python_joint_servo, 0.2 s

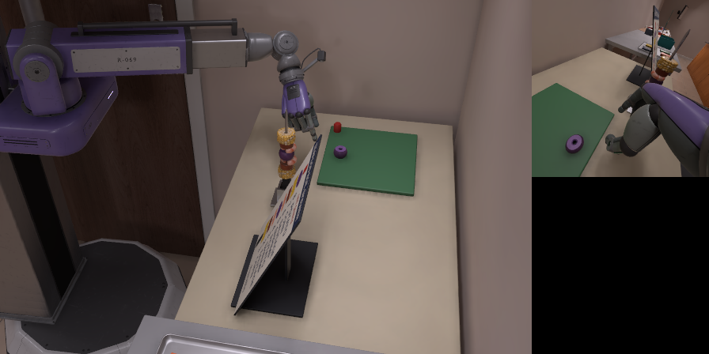R joints -19 85 118 -42 -80 121, 709 81 121, 38 1 -92, 2 -100 0, 26, tips 15 15 122, 16 77 123, 6 36 86, -9 31 78, -18 32 70. Torso joints 628. Base. Camera 804 -1246 1030, -13 77 -63, 99 15 -3
arm.servo_j([-0.323, 1.492, 0.118, -0.742, -1.400, 2.108])
arm.gripper.move(0.026)
arm.move_thumb(0.015, 0.015, 0.122)
arm.move_index(0.016, 0.077, 0.123)
arm.move_middle(0.006, 0.036, 0.086)
arm.move_ring(-0.009, 0.031, 0.078)
arm.move_little(-0.018, 0.032, 0.070)
torso.move(0.628)
base.move(0.000, 0.000, 0.000)

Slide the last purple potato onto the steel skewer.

arm.servo_j([-0.339, 1.447, 0.152, -0.747, -1.349, 2.118])
arm.gripper.move(0.029)
arm.move_thumb(0.015, 0.014, 0.122)
arm.move_index(0.015, 0.082, 0.123)
arm.move_middle(0.006, 0.036, 0.087)
arm.move_ring(-0.009, 0.032, 0.078)
arm.move_little(-0.018, 0.032, 0.071)
